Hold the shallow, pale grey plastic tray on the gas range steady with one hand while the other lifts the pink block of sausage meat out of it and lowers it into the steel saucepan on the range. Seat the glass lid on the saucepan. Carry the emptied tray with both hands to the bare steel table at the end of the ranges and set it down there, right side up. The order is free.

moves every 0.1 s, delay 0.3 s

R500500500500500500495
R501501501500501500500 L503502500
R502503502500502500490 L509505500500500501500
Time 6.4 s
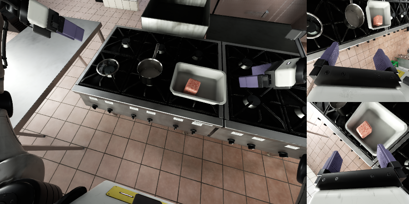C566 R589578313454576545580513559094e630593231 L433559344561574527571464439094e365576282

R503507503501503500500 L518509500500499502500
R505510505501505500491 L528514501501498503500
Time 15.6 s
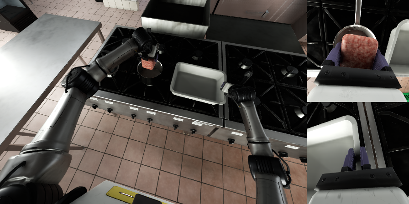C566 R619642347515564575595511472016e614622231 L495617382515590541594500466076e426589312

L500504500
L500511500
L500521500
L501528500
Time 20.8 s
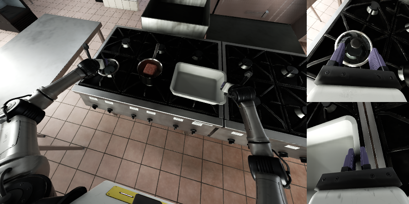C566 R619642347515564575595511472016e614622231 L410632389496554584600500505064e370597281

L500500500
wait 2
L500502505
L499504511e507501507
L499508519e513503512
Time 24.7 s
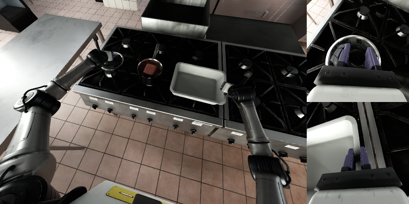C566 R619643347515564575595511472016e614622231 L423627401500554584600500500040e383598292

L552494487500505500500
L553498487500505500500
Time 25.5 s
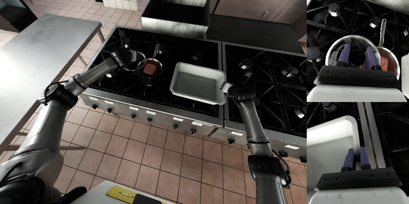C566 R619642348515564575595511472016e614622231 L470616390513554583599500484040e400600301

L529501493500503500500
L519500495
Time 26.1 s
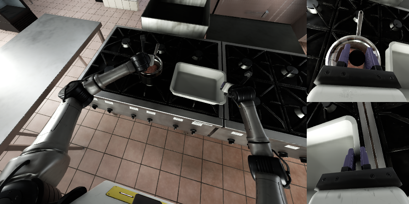C566 R619642348515564575595511472016e614622232 L494617383521554581597500476040e415603306

hold
L499503499
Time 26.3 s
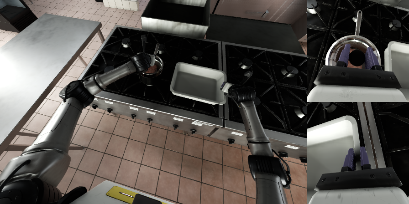C566 R619642347515564575595511472016e614622231 L495617383521554581597500475040e415603306

L499506499
L499510499
L499512499
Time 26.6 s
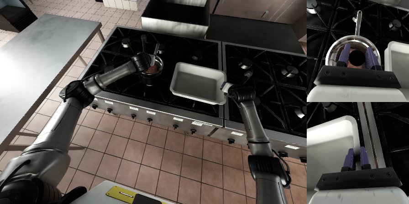C566 R619642347515564575595511472016e614622231 L495617383521554581597500475040e415603306

L500512499
L500510499
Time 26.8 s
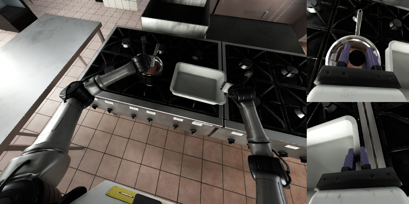C566 R619642347515564575595511472016e614622231 L495619383521554581597500475040e415603305

L500507500
L500505500
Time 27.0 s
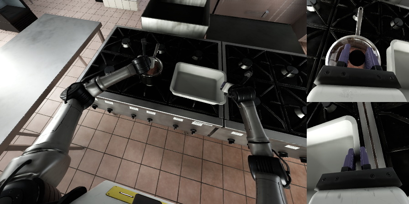C566 R619642347515564575595511472016e614622231 L495622383521554581597500475040e415605305

hold
hold
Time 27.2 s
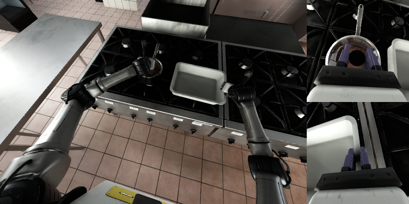C566 R619642347515564575595511472016e614622231 L495623383521554581597500475040e415606304

L500501500500500500516
L500500500500500500520
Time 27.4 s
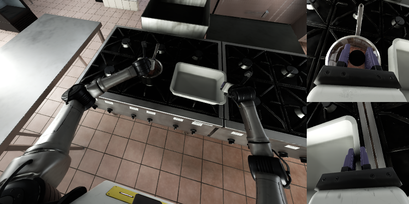C566 R619642347515564575595511472016e614622231 L495625383521554582597500475040e415606304

hold
hold
hold
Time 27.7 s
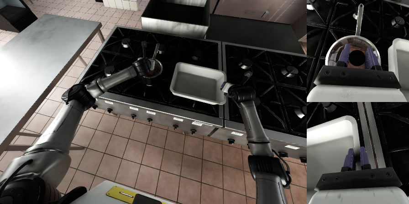C566 R619642347515564575595511472016e614622231 L495625383521554582597500475040e415606304

hold
hold
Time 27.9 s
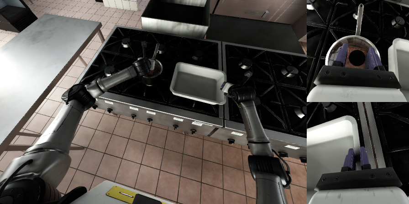C566 R619642347515564575595511472016e614622231 L495625383521554582597500475050e415606304

L499495496
L498489491
L501483486499500500500
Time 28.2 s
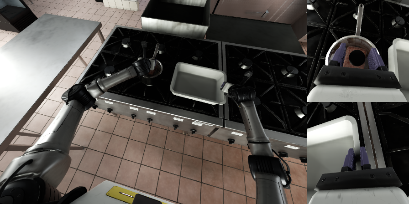C566 R619642347515564575595511472016e614622231 L495625383521554582597500475060e415606304

L506481483
L517482481498500500500e508493505
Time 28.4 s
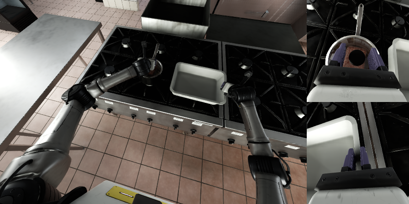C566 R619642347515564575595511472016e614622231 L495624382521554582597500475060e414606304

L529488481497501499488e519494507
L541498484496501499500
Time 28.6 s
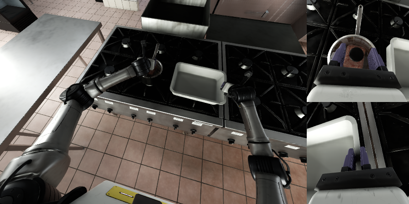C566 R619642347515564575595511472016e615622231 L495620379521554581597500475060e413605304

L548508487495501499478
L550516488495501499500
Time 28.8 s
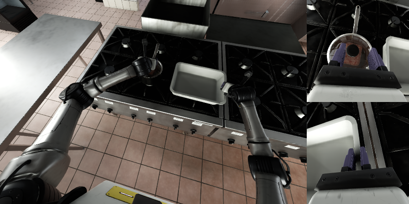C566 R619642347515564575595511472016e615622231 L498616375521555581597499475060e415604305

L549521489496502499500e540502502
L543523490496502499500e534496502
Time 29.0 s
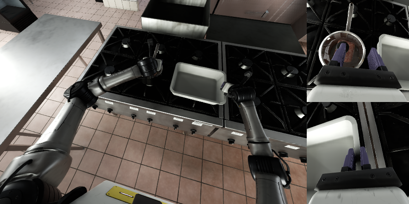C566 R619642348515564575595511472016e614622231 L506616371522557579597498474059e421604306

L535520492497501499500e528493502
L525515494497500499500e521490503
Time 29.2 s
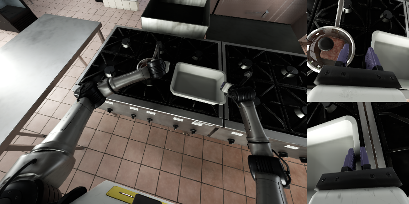C566 R619642348515564575595511472016e614622231 L515618369523560577596496474045e431605307

L516510496e513493502
L507504498e506499500
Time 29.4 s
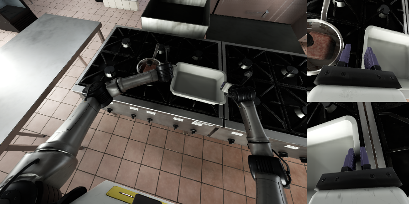C566 R619642348515564575595511472016e614622231 L525623367525562575596495472038e438605307

L502502499
hold
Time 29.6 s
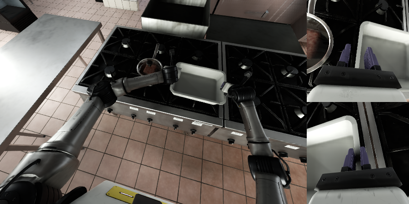C566 R619642348515564575595511472016e614622231 L533628365525564573596494473038e443603308

L500500500500501500500
hold
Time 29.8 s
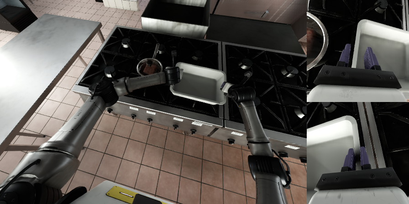C566 R619642348515564575595511472016e614622231 L535629365525564573596493473038e445602308

hold
L501504503
